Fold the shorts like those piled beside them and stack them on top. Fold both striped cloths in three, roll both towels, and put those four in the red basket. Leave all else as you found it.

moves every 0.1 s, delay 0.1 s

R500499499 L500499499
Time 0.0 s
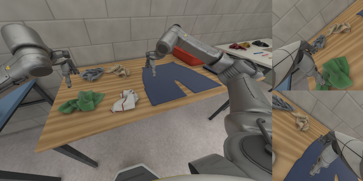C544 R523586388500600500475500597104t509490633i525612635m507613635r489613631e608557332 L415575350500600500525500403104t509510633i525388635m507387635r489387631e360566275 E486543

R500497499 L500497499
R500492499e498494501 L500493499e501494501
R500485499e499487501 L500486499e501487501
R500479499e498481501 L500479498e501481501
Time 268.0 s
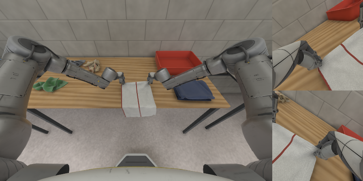C549 R527645397486599507489491599000t518548634i526557637m508552636r489551631e598545326 L469644398514599507489508401000t517456635i525446636m504450635r488449631e401544326 E500549

R500502520500502498500t504532483e479502509 L500503521501498502500t505464482
R499502520501503498500t504532483e480503508 L500503522501498502500t505464482
R500503514t504532483e484504506 L500502516t505464481
R500501506t504532483e492504503 Lt505464481
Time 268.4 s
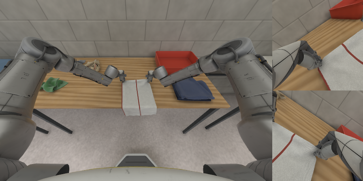C549 R527647406488599507492492599000t518548634i526557637m508552636r489551631e591546329 L469647408512599507492508401000t517456635i525446636m504450635r488449631e408545329 E500549

Rt504532483 Lt505464481
Rt504532483 Lt505464481
Rt504532483 Lt505464481
Rt504532483 Lt505464481
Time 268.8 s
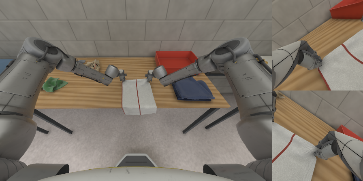C549 R527647407488599508492491599000t518548634i526557637m508552636r489551631e590546330 L469646408512599508492509401000t517456635i525446636m504450635r488449631e409546330 E500549

Rt504532483 L500500500t505464481
R501500499t504532483 Lt505464481
Rt504532483 L500500499t505464481
Rt504532483 Lt505464481
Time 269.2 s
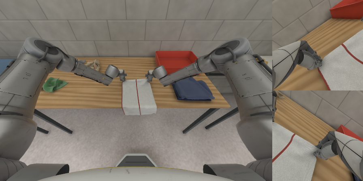C549 R528647407488599508492491599000t518548634i526557637m508552636r489551631e590547329 L469647408512599508492509401000t517456635i525446636m504450635r488449631e409546329 E500549

Rt504532483 Lt505464481
Rt504532483 Lt505464481
Rt504532483 Lt505464481
R500500500t504532483 L500499500t505464481
R501500503t504532483 L501500505t505464481
R502501507t504532483 L501501510t505464481
R502502509t504532483 L502502513t505464481
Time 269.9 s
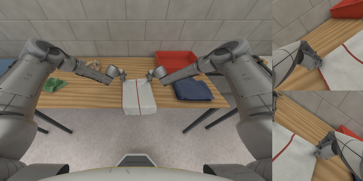C549 R528647408488599508492491599000t518548634i526557637m508552636r489551631e590547330 L470647410512599508492509401000t517456635i525446636m504450635r488449631e410547330 E500549

R501502508t504532483 L502502514t505464481
R501501508t504532483 L501502514t505464481
R502501508t504532483 L501501513t505464481
R502501509t504532483 L502501513t505464481
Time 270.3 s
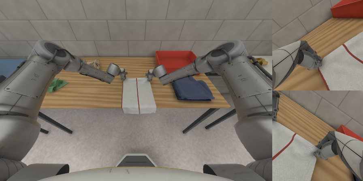C549 R528648412488599508492491599000t518548634i526557637m508552636r489551631e588549330 L470649416512599507492508401000t517456635i525446636m504450635r488449631e414549331 E500549

R503501510t504532483 L503501512t505464481
R502502511t504532483 L502501513t505464481
R502502511t504532483 L502501513t505464481e515512503
R502501510t504532483 L502501513501499501500t505464481e515514503
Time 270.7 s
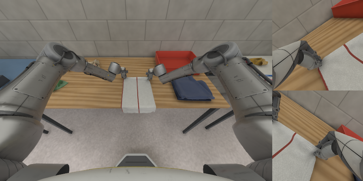C549 R529650417488599507492492599000t518548634i526557637m508552636r489551631e585551331 L471650422512599507492508401000t517456635i525446636m504450635r488449631e419551332 E500549

R503501509t504532483 L502501510t505464481e515512503
R501500505t504532483 L501499506t505464481e512507502
Rt504532483 Lt505464481e507505501
Rt504532483 Lt505464481
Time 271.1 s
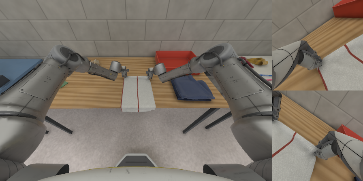C549 R530650420488599508492491599000t518548634i526557637m508552636r489551631e583552332 L472650426511599508493509401000t517456635i525446636m504450635r488449631e423554333 E500549

Rt504532483 Lt505464481
Rt504532483 Lt505464481
Rt504532483 L500500498t505464481
Rt504532483 L500499497t505464481
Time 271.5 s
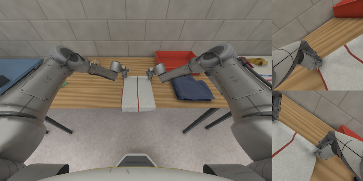C549 R530650420488599508492491599000t518548634i526557637m508552636r489551631e583552332 L472650426511599508493509401000t517456635i525446636m504450635r488449631e423554333 E500549

R500498498t504532483 Lt505464481
Rt504532483 Lt505464481
Rt504532483 Lt505464481
Rt504532483 Lt505464481
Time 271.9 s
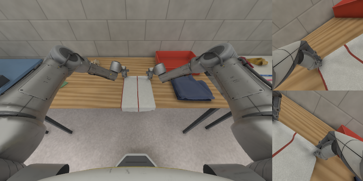C549 R530650420488599508492491599000t518548634i526557637m508552636r489551631e583552332 L472650426511599508493509401000t517456635i525446636m504450635r488449631e423554333 E500549

Rt504532483 Lt505464481
Rt504532483 Lt505464481
Rt504532483 Lt505464481
Rt504532483 Lt505464481
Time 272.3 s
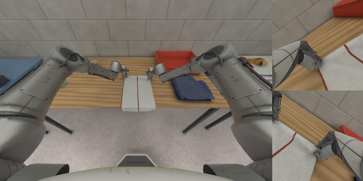C549 R530650420488599508492491599000t518548634i526557637m508552636r489551631e583552332 L472650426511599508493509401000t517456635i525446636m504450635r488449631e423554333 E500549

Rt504532483 Lt505464481
Rt504532483 Lt505464481
R500499502t504532483 L500499502t505464481
R500498505t504532483 L500498505t505464481e509507501
R501495502t504532483 L500493501t505464481e502503500
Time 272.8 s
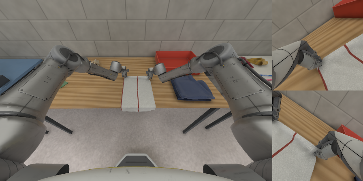C549 R530650420488599508492491599000t518548634i526557637m508552636r489551631e582552332 L472650427511599508493509401000t517456635i525446636m504450635r488449631e423555333 E500549

R501491497t504532483 L499488494500500500500t505464481e495497500
R500489492t504532483 L499483490t505464481e494489500
R500487492t504532483 L500483489t505464481
R501489491t504532483 L500484490t505464481
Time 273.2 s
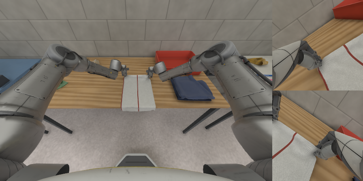C549 R530647420488599508492491599000t518548634i526557637m508552636r489551631e583549331 L472646426511599508493509401000t517456635i525446636m504450635r488449631e420552333 E500549

R501490492t504532483 L500484490t505464481
R501490491501500500500t504532483 L500486488501500500500t505464481
R500490489503500500500t504532483e506495498 L500488486502500500500t505464481
R500491488504501500500t504532483e509500497 L499488485503500499500t505464481
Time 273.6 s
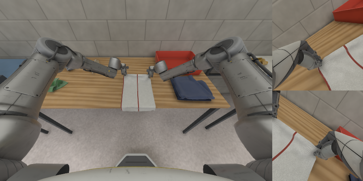C549 R530643417488599508492491599000t518548634i526557637m508552636r489551631e586546330 L472640422511599509493510401000t517456635i525446636m504450635r488449631e416547332 E500549

R500491488504501500500t504532483e511501496 L499488485504499499500t505464481
R500492488503500500500t504532483 L500489485504499499500t505464481
R500490488504500500500t504532483 L501489485504500500500t505464481
R500494487504500500500t504532483 L500492483504500500500t505464481
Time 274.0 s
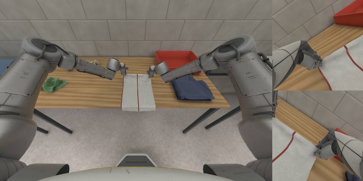C549 R530639413488598514493485599000t518548634i526557637m508552636r489551631e591544329 L472635417512598514494515401000t517456635i525446636m504450635r488449631e409546329 E500549

R500494486504500501500t504532483 L500493482504500500500t505464481
R500495485504501501500t504532483 L499494482504499499500t505464481
R501495485504501500500t504532483 L500494481504500499500t505464481e491500496
R500496485504500500500t504533483 L500494481504500499500t505464481e491500496
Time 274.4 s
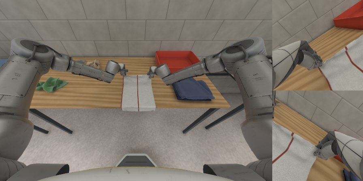C549 R531637408488597520494479598000t518548634i526557637m508552636r489551631e597545326 L472632410512597520494521402000t517456635i525446636m504450635r488449631e402546327 E500549

R500496485504500501500t504533483 L500494481503500500500t505464481e491502496
R500497485504500501500t504533483 L500496481503499500500t505464481e491506496
R500499485504501500500t504533482 L500500480504500500500t505464482e491507496
R500500485504501500500t504533482 L500500481504500499500t505464482
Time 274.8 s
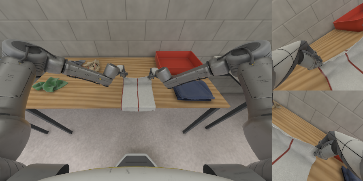C549 R531636403487596526494473596000t518548634i526557637m508552636r489551631e602547324 L472630403512596526495526404000t517456635i525446636m504450635r488449631e397546325 E500549

R499500484504500500500t504533482 L500500481504500499500t505464481
R500500484504500500500t504533482e505505498 L500501480504499500500t505465481
R500500485504500501500t504533482 L500501480504499500500t505465481
R500502485504500501500t504533482 L500502481504500500500t505465482
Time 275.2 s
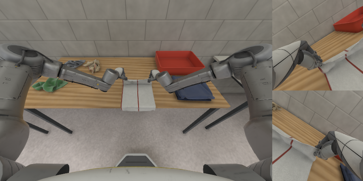C549 R531636397488594531495468595000t518548634i526557637m508552636r489551631e605549323 L472630396512594531495532405000t517456635i525446636m504450635r488449631e394549323 E500549

R500504485504500500500t504533482 L500505482504500499500t505465482
R500504486504501500500t504533482 L500506482503500499500t505465482e498511499
R500505486504501501500t504533482 L500507482504499500500t505465482e499511499
R500505485504500501500t504533482 L500506482504500500500t505465482e499511499
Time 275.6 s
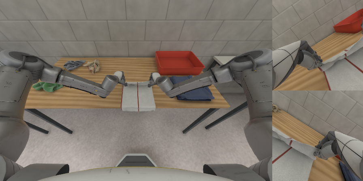C549 R531637392487592537496463593000t518548634i526557636m508552636r489551631e607553322 L472632389513592537496537407000t517456635i525446636m504450635r488449631e391553321 E500549

R500504486504500500500t504533482 L500506482504500500500t505465482
R500506487504500500500t504533482e499510500 L500508483504500499500t505465482
R500507489504501500500t504533482 L500510485504499499500t505465482
R500509489504501501500t504533482 L500512486504499500500t505465482
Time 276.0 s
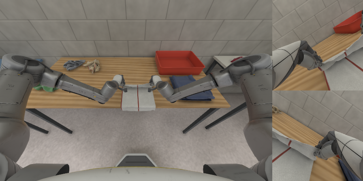C549 R531639386487590542496457590000t518548634i526557636m508552636r489551631e609556320 L472634382513590542497543410000t517456634i526446636m504450635r488449631e389557320 E500549

R500509489504500501500t504533482 L500512487504500500500t505465482
R500509489504500500500t504533482 L500511486504500500500t505465482
R500509489504500500500t504533482 L499511486504499500500t505465482e503515499
R499511489505500500500t504533482 L500515487505499499500t505465482e504518499
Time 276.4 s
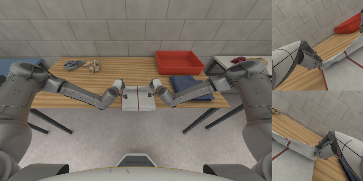C549 R531643383487587547497452588000t518548634i526557636m508552636r489551631e609562320 L472640377513587547497548412000t517456634i526446636m504450635r488449631e389565319 E500549

R500514491506501501500t504533482 L500519489505500499500t505465482e505522498
R500517492506501501500t504533482 L500522489506500499500t505465482e505525497
R500516492506501501500t504533482 L500521490506499500500t505465482
R500511493t504533482 L501514492t505465482
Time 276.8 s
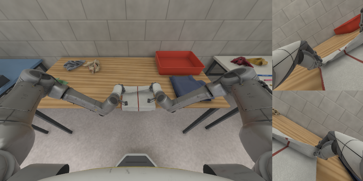C549 R531649379486583553498446584000t518547634i526557636m508551635r489551631e608570319 L472647373513583554499554416000t517456634i526446636m504450635r488449631e391573318 E500549

R500504496502500500500t504533482 L500505497502500500500t505465482
Rt504533482 Lt505465482
Rt504533482 L500499499t505465482
Rt504533482 Lt505465482
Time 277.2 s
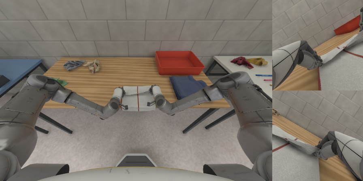C549 R531652378486581556499443582000t518547634i526557636m508551635r489551631e608574318 L472651371513581557499557418000t517456634i526446636m504450635r488449631e392578318 E500549

Rt504533482 Lt505465482
R500498500t504533482 L500499500t505465482
R500498501t504533482 Lt505465482
Rt504533482 L500499500t505465482
Rt504533482 Lt505465482
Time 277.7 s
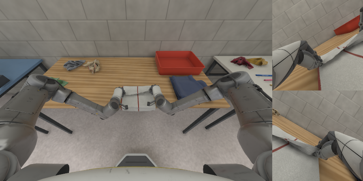C549 R531652378486581556499443582000t518547634i526557636m508551635r489551631e608574318 L472651371513581557499557418000t517456634i526446636m504450635r488449631e392578318 E500549

Rt504533482 Lt505465482
Rt504533482 Lt505465482
R500499498t503530485i495479491m498491495r500501500 L500498499t504468484i494520491m501508495r500499501
R500498497t501513493i497492496m499501498r500509501 L500497498t501484492i498506497m502497498r500495500
R500497497t498491499i499508499m499516502r500514501 L500497497t498506499i500489500m502486501r500484501
R500496497t497482501i500513500m499519501r500516500 L500497496t497515500i500484501m502480503r499479502
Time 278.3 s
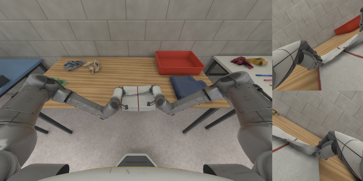C549 R531651378486582556499443582000t518548633i525559637m507552635r489556632e608574318 L472650371513581557499557418000t518455634i526444636m504447634r488446631e392578318 E500549

R500496497t496479502i500517500m499516500r500510499 L500497496t497519501i499482500m502485500r501489500
R500497496i500510499m499510499r500508499 L500496497t498513501i499489499m501489499r501493499
R500497496t499496500i500503499m500504500e498497502 L500497497t499504500i499497499m501496499
R500497497i500498499 L500497497r500497500
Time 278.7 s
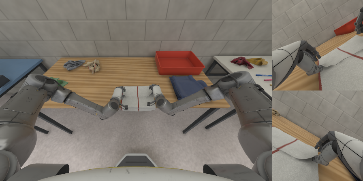C549 R531650377486581556499443582029t515528635i525574636m506572635r489571631e608574318 L472649370513581557499557418028t515472634i525427635m507429635r489429631e391577317 E500549

R499497495 L500497495t500499500
R500498490 L500498493
R500499487 L500499490
R500499486 L500499489e500501500
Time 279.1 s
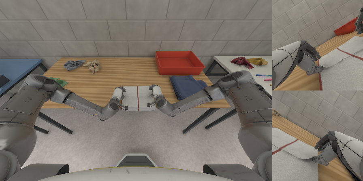C549 R531650374486582556499443582027t515529634i525572635m507572636r489572631e609573318 L473649368513581557499557418027t515471634i525428635m507428635r489427631e391577317 E500549

R500500485 L499499489
R500500485e500503499 L500499489
R500500486e500502499 L500500489
R500500485e500503499 L500500489
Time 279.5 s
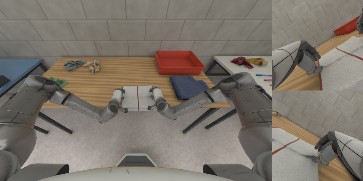C549 R530650369486581556499443582027t515529634i525572635m507572636r489572631e610574317 L472648364513581557499557418027t515471634i525428635m507428635r489427631e390578317 E500549

R500500485 L500500489
R500500485 L500499489
R500499489 L500498491
R500500493 L500499494
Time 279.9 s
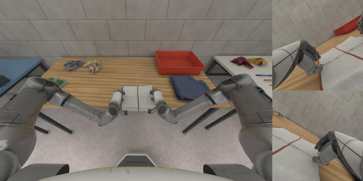C549 R531650363486581556499443582027t515529634i525572635m507572636r489572631e611576316 L472648360513581557499557418027t515471634i525428635m507428635r489427631e390579316 E500549

hold
hold
hold
R500494488506500500500t500498500i500503500m500503500r500503500 L500495490505500500500t500503500i500497500m500497500r500497500e503504500
R501489476511499499500t499494500i500506500m500506500r500507500 L501491479511501500500t499506500i500493500m500493500r500493500e504511498
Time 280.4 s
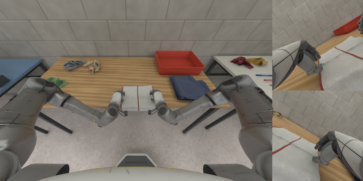C549 R531650362486581556499443582027t515529634i525572635m507572636r489572631e611576315 L472648359513581557499557418027t515471634i525428635m507428635r489427631e389580315 E500549

R501487469514499499500t499491500i500509501m500509500r500510500e504520490 L502489474514501501500t498509500i500490500m500490500r500490500
R502487470514499499500t498489499i500511500m500510499r500511500e508526484 L502490474514501501500t498511500i500489500m500489500r500489500e502523491
R502489470514499499500t498490500i500510500m500510500r500510500e511531478 L502490475514502501500t498510500i500490500m500490500r500490500e498528485
R502490471515498499500t499493500m500507500e509529479 L502492475514502501500i500494500e496530482
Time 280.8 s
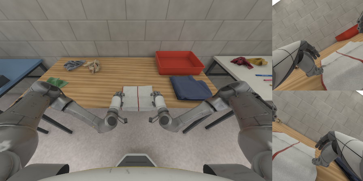C549 R531645352486571569497430571045t514520634i525582636m507581635r489583631e613584311 L473644351513571569497570429046t514480634i525418635m507418635r489417632e391586314 E500549

R502498471515498500500e506530479 L500500474514502500500e497532479
R502508472514497500500e504532477 L499509473514502500500e497534476
R502513472514497500500e503533474 L498513472514503500500e497533474
R502514472514497500500e502531473 L498514472514503500500e497531473
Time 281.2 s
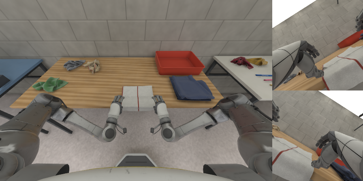C549 R532643341484556581495417556058t513514634i525588635m507588635r489589631e616596302 L473643341515556581495582444059t513486634i525412635m507412635r489411632e389599305 E500549

R502514472514497500500e501529473 L498514472514503500500e498529473
R502515473513497500500e501528473 L498515473513503500500e499528473
R503520478513497501500e499528473 L498520478513504499500e501527473
R503526484514496503500e495527474 L497526484514504497500e504526474
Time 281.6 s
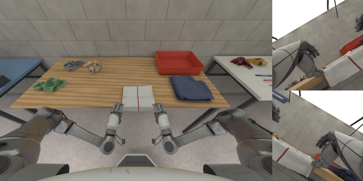C549 R533649331481539590492408538058t512514634i525588635m507588635r489589631e616609291 L472649330518540590493592461059t512486634i525412635m507411635r489411632e388612294 E500549

R504529487514496504500e491528475 L497529487514504496500e508527474
R504527488513496503500e490525477 L497527488513503497500e509525475
R502518492508498502500 L498518492508502498500e506516484
R501506497
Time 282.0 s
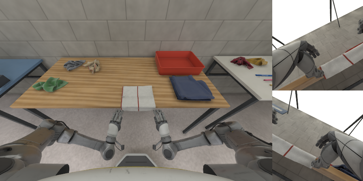C549 R534659325475520595495402519058t512514634i525588635m507588635r489589631e613620281 L472659325524520595495598481059t512486634i525412635m507411635r489411632e391623283 E500549

R500500499
hold
hold
hold
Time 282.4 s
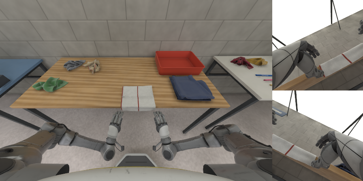C549 R534661324474517595496402517058t512513634i525588635m507588635r489589631e612622279 L472661324525518595496598483059t512486634i525412635m507411635r489411632e391624282 E500549

R499500502501500500500t500498500i500503500m500502500r500502500e499502498 L500500502501500500500t500503500i500498500m500498500r500498500
R498502506502501500500t499494500i500506500m500506500r500506500e497505495 L501502505502499500500t499506500i500494500m500494500r500494500e503504495
R498503508503501500500t499491500i500509500m500509500r500509500e496506494 L502503507503499500500t499509500i500491500m500491500r500491500e504507492
R499503507503501501500t498490500i500510500m500510500r500510500e495506495 L502503507503499499500t498510500i500489500m500490500r500490500e504507492
R499503507502501501500t499492500i500508500m500508500r500508500e495507495 L502503507502499499500t499508500i500492500m500492500r500492500e505506494
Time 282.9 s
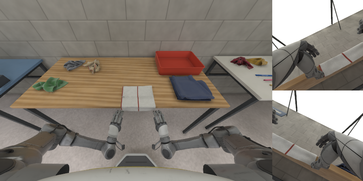C549 R534662327475515596496401514069t512508634i525594636m507594636r488594631e611623278 L472662326524515596496599485070t512492634i525406636m507406635r489405632e392626280 E500549

R498502507502501501500e495507495 L502502507502498499500e505506495
R498502507502502500500e495507495 L501503507502498500500e505506495
R498502507502502500500e494507495 L501503507502499500500e505506495
R499503507502501500500 L502503507502499500500e506505497
